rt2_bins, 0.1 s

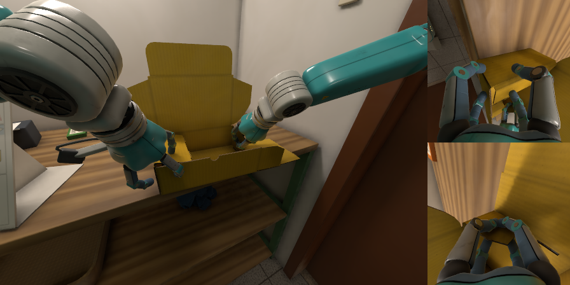R 539 -219 891, 64 11 -76, -70 50 -51, 3, tips 0 -7 121, 5 0 122, 0 10 123, -7 0 122. L 428 17 921, 49 -19 -85, 62 76 19, 64, tips 0 37 123, 38 0 123, 0 -40 123, -36 0 123. Base. Head -16 28. Camera 162 -24 1102, 85 -24 -46, -27 -96 0

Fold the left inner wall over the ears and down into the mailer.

0 128 128 128 128 128 128 255 128 128 128 128 128 128 128 128 128 128 128 128 129 128 126 132 134 128 132 128 128 128 128 128 128 128 128 128 128 128 128 128 128 128 128 128
